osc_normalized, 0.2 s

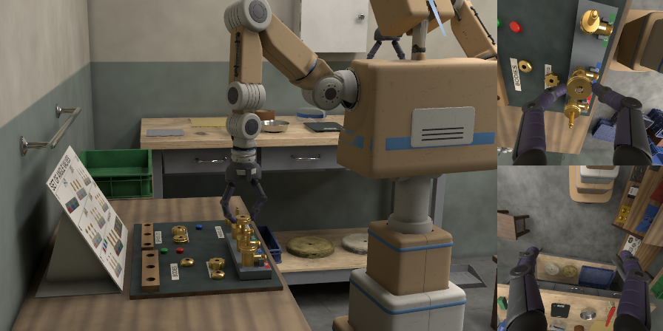R 393 -114 452, 0 0 -100, 0 100 0, 126, tips 0 -74 146, 0 74 147. L -69 532 126, 0 0 -100, 8 -100 0, 34, tips 0 25 145, 0 -26 146. Base. Camera -1484 967 609, 93 -29 -23, -30 -95 1

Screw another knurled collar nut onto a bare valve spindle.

[0.000, 0.000, 0.000, 0.000, 0.000, 0.000, -1.00, 0.000, 0.000, 0.000, 0.000, 0.000, 0.000, -0.002, 0.000, -0.032, 0.000, 0.000, 0.000, 0.69, 0.000, 0.000, 0.000, 0.000, 0.000, 0.000, 0.000, 0.000, 0.000]
